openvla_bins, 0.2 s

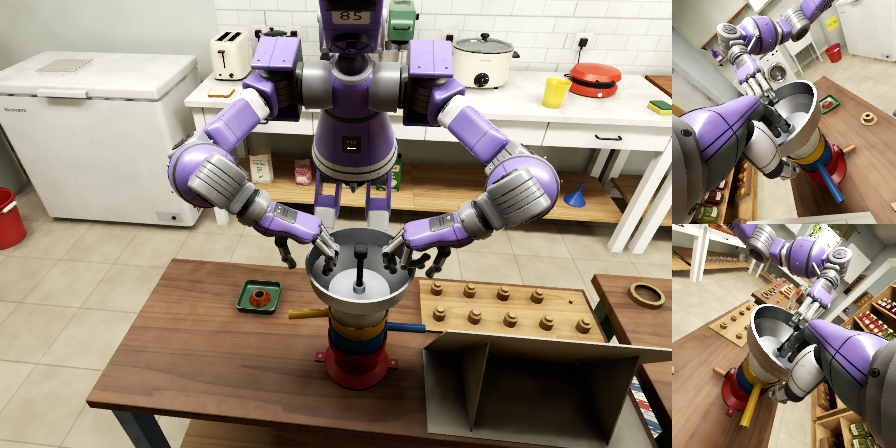R -48 68 769, 17 79 59, 98 -8 -18, 52, tips 15 13 125, 21 80 126, 4 80 126, -13 80 122. L 137 79 755, -17 77 62, 98 19 3, 52, tips 15 -13 124, 23 -80 125, 6 -80 125, -10 -40 66. Base. Camera 827, 0 -79 -62

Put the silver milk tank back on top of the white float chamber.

128 124 125 128 128 128 139 128 128 128 128 128 128 128 128 128 128 128 128 128 124 125 128 128 128 137 128 128 128 128 128 128 128 128 128 128 128 128 128 128 128
